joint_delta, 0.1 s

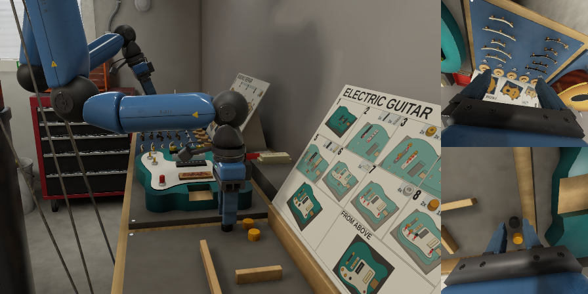R joints 28 1 94 0 -95 -20, 400 -385 908, 0 0 -100, 14 99 0, 35. L joints 21 -21 140 8 -98 -18, 352 286 1065, 37 0 -93, 0 100 0, 94. Torso joints 839. Base. Camera 151 -1037 1260, 32 90 -28, 94 -33 1

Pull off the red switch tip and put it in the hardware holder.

R491485592500422509500 L501500500500500499500 B500500500
